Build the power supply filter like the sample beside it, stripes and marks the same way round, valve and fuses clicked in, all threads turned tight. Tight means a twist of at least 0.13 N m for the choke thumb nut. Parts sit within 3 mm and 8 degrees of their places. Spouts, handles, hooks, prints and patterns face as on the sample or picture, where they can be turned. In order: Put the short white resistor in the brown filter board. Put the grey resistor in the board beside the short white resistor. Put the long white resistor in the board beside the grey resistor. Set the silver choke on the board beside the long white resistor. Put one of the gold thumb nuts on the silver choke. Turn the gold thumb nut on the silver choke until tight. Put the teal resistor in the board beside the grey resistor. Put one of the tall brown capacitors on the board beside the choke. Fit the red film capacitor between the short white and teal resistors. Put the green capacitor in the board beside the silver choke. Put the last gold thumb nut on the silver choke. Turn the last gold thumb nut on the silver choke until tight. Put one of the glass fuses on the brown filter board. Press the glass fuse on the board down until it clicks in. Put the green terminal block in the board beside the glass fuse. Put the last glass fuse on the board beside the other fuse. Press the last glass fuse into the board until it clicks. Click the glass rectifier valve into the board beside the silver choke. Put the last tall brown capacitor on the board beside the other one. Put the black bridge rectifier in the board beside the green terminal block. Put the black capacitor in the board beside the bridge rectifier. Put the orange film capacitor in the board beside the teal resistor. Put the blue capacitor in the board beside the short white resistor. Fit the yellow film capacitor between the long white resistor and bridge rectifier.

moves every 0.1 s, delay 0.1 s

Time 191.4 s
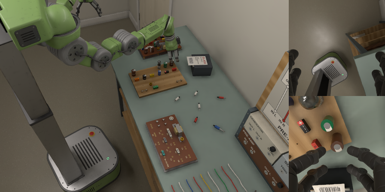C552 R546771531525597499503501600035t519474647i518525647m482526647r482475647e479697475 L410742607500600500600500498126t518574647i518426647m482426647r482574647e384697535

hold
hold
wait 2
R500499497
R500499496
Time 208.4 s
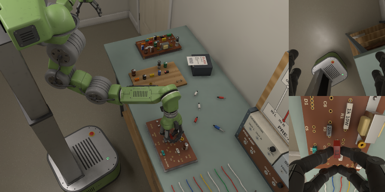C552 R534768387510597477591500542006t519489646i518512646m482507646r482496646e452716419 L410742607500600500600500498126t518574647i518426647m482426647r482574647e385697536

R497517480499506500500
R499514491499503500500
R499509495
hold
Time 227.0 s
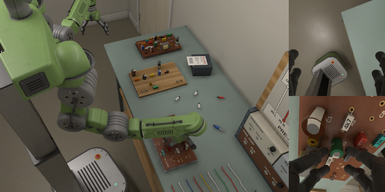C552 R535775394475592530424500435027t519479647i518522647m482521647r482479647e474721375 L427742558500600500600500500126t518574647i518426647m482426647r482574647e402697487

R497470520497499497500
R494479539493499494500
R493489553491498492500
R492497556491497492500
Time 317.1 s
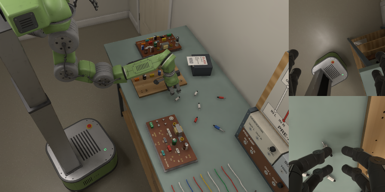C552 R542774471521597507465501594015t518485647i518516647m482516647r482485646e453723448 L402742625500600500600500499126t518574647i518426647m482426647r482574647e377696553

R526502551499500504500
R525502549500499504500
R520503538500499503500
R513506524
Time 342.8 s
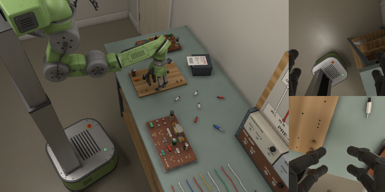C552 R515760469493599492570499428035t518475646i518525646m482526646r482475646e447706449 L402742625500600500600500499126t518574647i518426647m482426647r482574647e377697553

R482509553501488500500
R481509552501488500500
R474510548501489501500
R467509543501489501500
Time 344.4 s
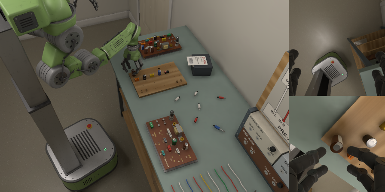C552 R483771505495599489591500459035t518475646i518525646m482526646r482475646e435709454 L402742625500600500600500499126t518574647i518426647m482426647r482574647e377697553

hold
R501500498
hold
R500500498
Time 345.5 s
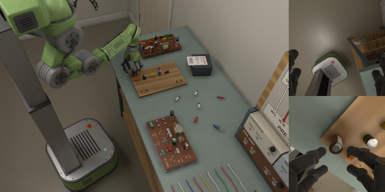C552 R483774505495599489590500457035t518475646i518525646m482526646r482475646e435709454 L402742625500600500600500499126t518574647i518426647m482426647r482574647e377697554

R499506499
hold
hold
Rt500502500i500497500m500498500r500502500
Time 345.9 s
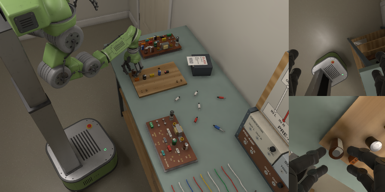C552 R483776505495599489590500456035t518475646i518525646m482526646r482475646e435713454 L402742625500600500600500499126t518574647i518426647m482426647r482574647e377696553

Rt500508500i500492500m500492500r500508500
Rt500511500i500488500m500488500r500511500
Rt500505500i500495500m500495500r500505500
Rt500503499i500494498m500495498r500504498
Rt500506497i500489496m500493497r500507497
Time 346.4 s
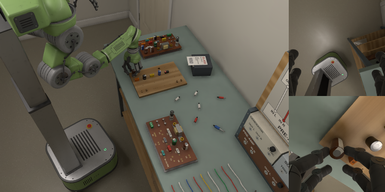C552 R483776505495599489590500456021t518482647i518519647m482517647r482484646e435712454 L402742625500600500600500499126t518574647i518426647m482426647r482574647e377696553

Rt500508496i500487495m500490496r500510496
Rm500493497
Rt500510497i500486495m500494498r500506498
hold
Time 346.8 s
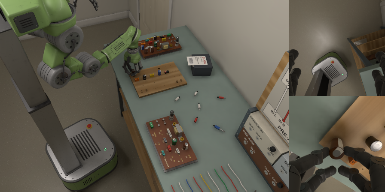C552 R483776505495599489590500456020t518482646i518518646m482508643r482492643e435713454 L402742625500600500600500499126t518574647i518426647m482426647r482574647e377696553

Rr500502500
R499498498
R499488498e500498500
R502475499e502496502
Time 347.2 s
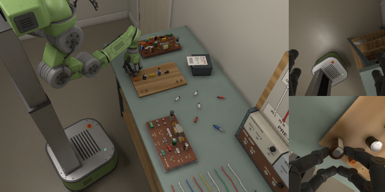C552 R483776505495599489590500456019t518482646i518518646m482507643r482493643e435712454 L402742625500600500600500499126t518574647i518426647m482426647r482574647e377696553

R515463499500497500500e510496508
R530460496500494500500e519494513 Le501501501
R547471488500489500500e527496514 Le500499501
R557485477500485500500e530500510 Le500497500
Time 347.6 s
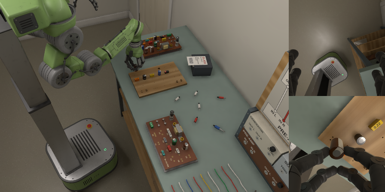C552 R488764505496599489591500459019t518482646i518518646m482507643r482493643e438711456 L402742625500600500600500499126t518574647i518426647m482426647r482574647e377697553

R555494461500483500500
R546495447500482500500
R535495437500482499500
R528494433500481499500
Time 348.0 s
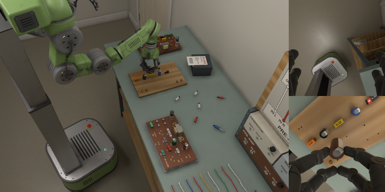C552 R510759491497599489598501481019t518482646i518518646m482507643r482493643e448711457 L402743625500600500600500499126t518574647i518426647m482426647r482574647e377696553

R522494431499481499500e502504481
R519494431499481499500e501502481
R516495430499480500500e501505482
R515495429499479500500e504510482 Le501502501
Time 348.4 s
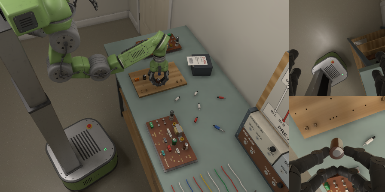C552 R521756464501599489600500507019t518482646i518518646m482507643r482493643e449713449 L402742625500600500600500499126t518574647i518426647m482426647r482574647e377696553

R516494429499478499500
R518493430499478499500
R520494431499477500500
R523493432499477500500
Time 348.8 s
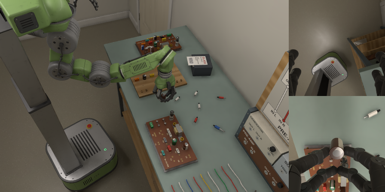C552 R528754436504599490593500536019t518482646i518518646m482507643r482493643e452717441 L402742625500600500600500499126t518574647i518426647m482426647r482574647e377697553

R526494433499477500500
R528494435499478499500
R531493435499478499500e536495469 Le500499500
R532493436500478499500e537491466 Le499499500
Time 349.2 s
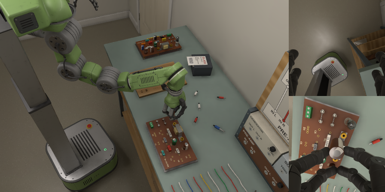C552 R539752409507599491577500564019t518482646i518518646m482507643r482493643e464716431 L402742625500600500600500499126t518574647i518426647m482426647r482574647e377697553

R534493437500478499500
R532496439499479499500
R526507451499483499500
R519522465499487498500
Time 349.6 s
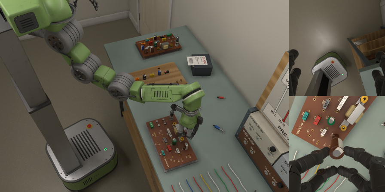C552 R553750383509599495554500584019t518482646i518518646m482507643r482493643e479709417 L402742624500600500600500499126t518574647i518426647m482426647r482574647e377696553

R511534481499493498500
R504537491499496498500
R500533497
R499527500
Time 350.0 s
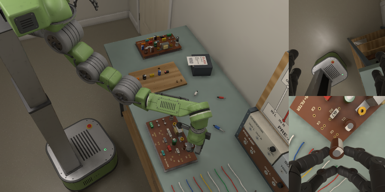C552 R558761373510599496544499590019t518482646i518518646m482507643r482493643e484707411 L402742624500600500600500499126t518574647i518426647m482426647r482574647e377696553

R499518501
R499511501
R499505500499500500500
hold
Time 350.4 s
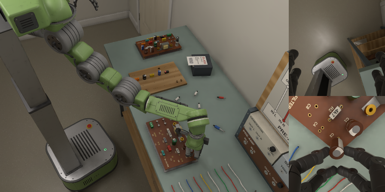C552 R558770373511599496543499590019t518482646i518518646m482507643r482493643e483709411 L402742624500600500600500499126t518574647i518426647m482426647r482574647e377696553

hold
hold
hold
R499498501
R498498502
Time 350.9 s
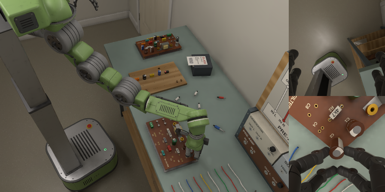C552 R559770373510599495543500590019t518482646i518518646m482507643r482493643e483709411 L402742624500600500600500499126t518574647i518426647m482426647r482574647e377696553

hold
R498498501
hold
hold
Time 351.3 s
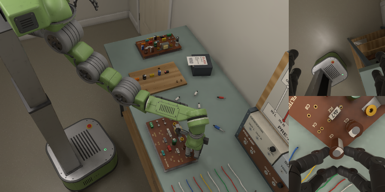C552 R558770373510599495543500590019t518482646i518518646m482507643r482493643e483709411 L402742624500600500600500499126t518574647i518426647m482426647r482574647e377696553

R499503500500499500500
R499507501499498500500
R499509501
R499508501
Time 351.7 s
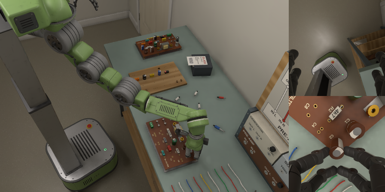C552 R559772373510599494541501591019t518482646i518518646m482507643r482493643e483710411 L402742624500600500600500499126t518574647i518426647m482426647r482574647e377696553

R498504500
hold
hold
hold
R499499500t500505498i500493498m500499499r500501499
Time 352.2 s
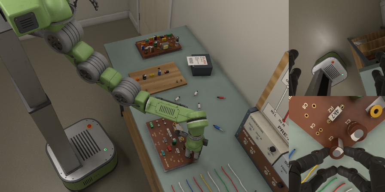C552 R558774373510599494541501591020t518482646i518518647m482507643r482493643e483710411 L402742624500600500600500499126t518574647i518426647m482426647r482574647e377696553

Rt500499500i500499500m500499500r500501500
Ri500501500m500501500r500499500
Rt500499500i500502500m500502500r500498500
Rt500498500i500502500m500503500r500497500
Rt500497500i500503500m500503500r500497500
Rt500496500i500504500m500509502r500490502
Rt500498500i500502500m500510503r500489503
Rm500510503r500490503
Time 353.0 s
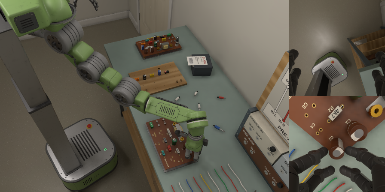C552 R559774373510599494541501591030t518477647i518523647m482514644r482486644e483710411 L402742624500600500600500499126t518574647i518426647m482426647r482574647e377696553

Rr500494502
R499491500m500504501
R499477501
R497471515500498500500t500501500i500499500m500500501r500501500
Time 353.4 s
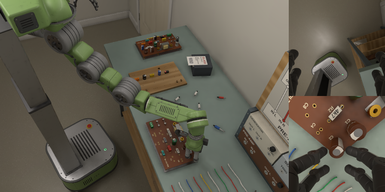C552 R559772373511599494541501591030t518477647i518523647m482522646r482478646e483710411 L402742624500600500600500499126t518574647i518426647m482426647r482574647e377696553

R493477539500494500500t500505498i500493498m500494498r500506498
R490489559500491500500t500502500i500498500m500498500r500502500
R489498568501489501500t500501500i500498500m500498500r500502500
R489504570501489501500t500504499i500494498m500494498r500506498
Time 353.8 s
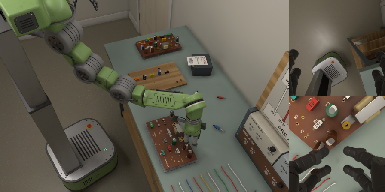C552 R556764390512599495533501594024t518480646i518519646m482519646r482481646e479714419 L402742624500600500600500499126t518574647i518426647m482426647r482574647e377696553

R489506569501489501500t501500500i500499500m500500501r500499500
R489506569501489500500t500503499i500496499m500496499r500504499e483517530
R489506569501489500500t500499501i500503501m500503501r500497501e485514528
R489507570501489501500t500501500i500498500m500497499r500502500e487511527
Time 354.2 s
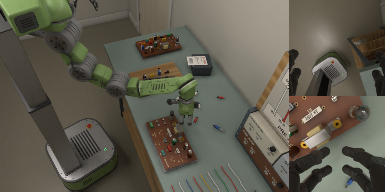C552 R552766418512599497518501598018t518482645i518516645m482516646r482484645e472721431 L402742625500600500600500499126t518574647i518426647m482426647r482574647e377696553

R490506570501488501500t500499501i500503501m500503501r500497501e489507526
R490506569501488500500m500502501e490506524
R490506568501489500500e491505524
R489506567501490500500e494503523
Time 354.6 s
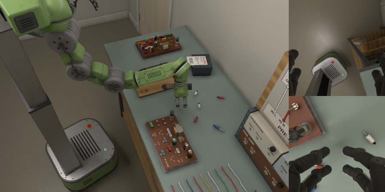C552 R548769446512599499502501600022t518481646i518518646m482518646r482482646e466725442 L402742625500600500600500499126t518574647i518426647m482426647r482574647e377696553

R489506567501489501500e496501523
R490506568501489500500e499500524
R491506568501489500500e501498525
R490506568501489500500e502496526
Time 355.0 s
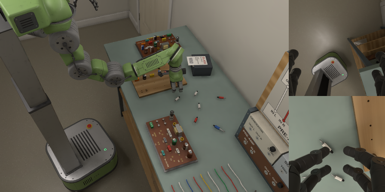C552 R544772474512599501487501599022t518481647i518519646m482519647r482481646e464726452 L402742625500600500600500499126t518574647i518426647m482426647r482574647e377697553

R490505567501489500500e505495527
R490506564501490500500
R491506560501490500500
R492506550501492500500
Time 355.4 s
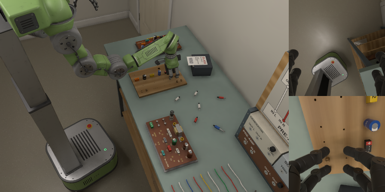C552 R541775502511599502473501596022t518481647i518519646m482519647r482481646e466724463 L402742625500600500600500499126t518574647i518426647m482426647r482574647e377697553

R495506534501494500500
R497505520
R498504510501498500500
R499501504
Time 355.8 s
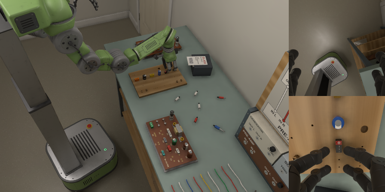C552 R539777515511599503466500594022t518481647i518519646m482519647r482481646e467722470 L402742625500600500600500499126t518574647i518426647m482426647r482574647e377697553

hold
hold
R499500499
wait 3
R500500498
hold
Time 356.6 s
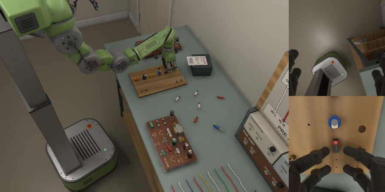C552 R538778516511599504465500594022t518481647i518519646m482519647r482481646e468722471 L402742625500600500600500499126t518574647i518426647m482426647r482574647e377697553

hold
R499499498
hold
R499500499e500494500
R500504499
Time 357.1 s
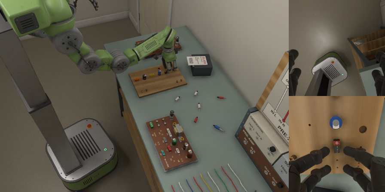C552 R539778516511599504465500594022t518481647i518519646m482519647r482481646e467722470 L402742625500600500600500499126t518574647i518426647m482426647r482574647e377697553

R500509499
R500511498
R500508500
hold
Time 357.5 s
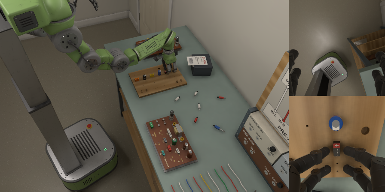C552 R539781516511599504465500594022t518481647i518519646m482519647r482481646e468721470 L402742625500600500600500499126t518574647i518426647m482426647r482574647e377696553

R499501499
hold
Rt500503500i500498500m500497500r500501500
Rt500505500i500496500m500495500r500504500
Rt500505500i500496500m500495500
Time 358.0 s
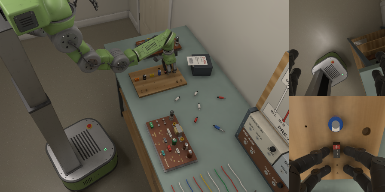C552 R539782516511599504465500594021t518482647i518519646m482518647r482481646e467721470 L402742625500600500600500499126t518574647i518426647m482426647r482574647e377696553

Rt500505500i500496500m500495500r500504500
Rt500505500i500495500m500495500r500504500
Rt500505500m500495500r500504501
Rt501500500i500501500m500495500r500504501
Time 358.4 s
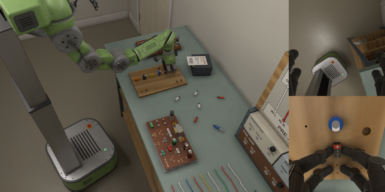C552 R539782516511599504465500594010t518488647i518514647m482512647r482486646e467721470 L402742625500600500600500499126t518574647i518426647m482426647r482574647e377696553

Rt500499500m500495500r500505500
Rm500495500r500506500
Ri500499500r500506500
Rt500503499i500496499m500497499r500503499
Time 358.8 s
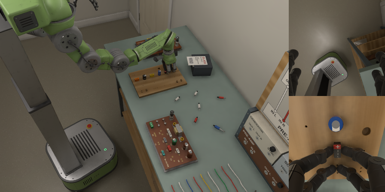C552 R539782516511599504465500594011t519488647i518515647m482506647r482491647e467721470 L402742625500600500600500499126t518574647i518426647m482426647r482574647e377696553

Rt500507498i500491497m500491496r500508496
Rt500511496i500486495m500486493r500512493
Rt500510496m500486493r500513494
Rt500510496i500486494r500513494
hold
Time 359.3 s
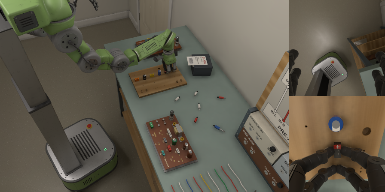C552 R539782516511599504465500594007t518490647i518513646m482505646r482494646e467721470 L402742625500600500600500499126t518574647i518426647m482426647r482574647e377696553

hold
R499488498
R499478494500502500500
R500473476500509501500
R499477456499517503500
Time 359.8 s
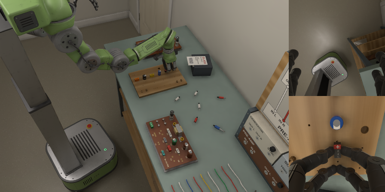C552 R539778515511599504466500594007t518490647i518513646m482505646r482494646e467721470 L402742625500600500600500499126t518574647i518426647m482426647r482574647e377696553

R499482440499523504500
R498485433499527504500
R496487430500528504500
R494488430500527503500
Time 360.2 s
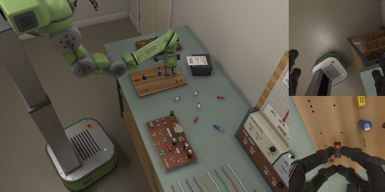C552 R538770494508600501494500600007t518490647i518513646m482505646r482494646e465721461 L402742625500600500600500499126t518574647i518426647m482426647r482574647e377696553

R492488430500527503500
R490488431499527502500
R487488431499527501500e486500477
R485488431499527500500e487502478
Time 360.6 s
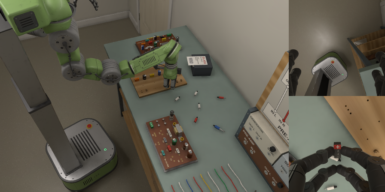C552 R536765466504600499532499595007t518490647i518513646m482505646r482494646e460721450 L402742625500600500600500499126t518574647i518426647m482426647r482574647e377696553

R483488432499527500500
R482489432499526500500
R480489433498526499500
R478489434498526499500
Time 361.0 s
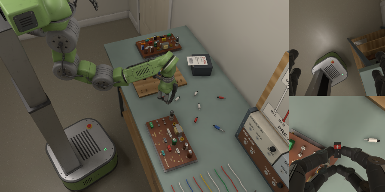C552 R529760439504600497564499577007t518490647i518513646m482505646r482494646e453721441 L402742625500600500600500499126t518574647i518426647m482426647r482574647e377696553

R477490435497525499500
R477494437497524499500
R479506446497520499500
R483519458497516499500
